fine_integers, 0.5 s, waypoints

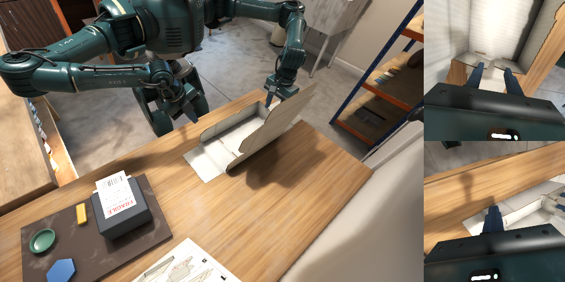R 366 -168 93, 18 38 -91, 7 91 40, 0. L 505 113 79, 1 -1 -100, -100 7 -1, 45. Base. Camera 763 -486 610, -43 45 -78, 67 74 5
36559,-16839,9344,1533,29084,5993,0,50466,11337,7859,21392,-22994,157,4494,0,0,0

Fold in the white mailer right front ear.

38851,-15492,5208,1482,28962,5961,37,50779,11365,6346,21103,-22687,-582,4697,2,5,1
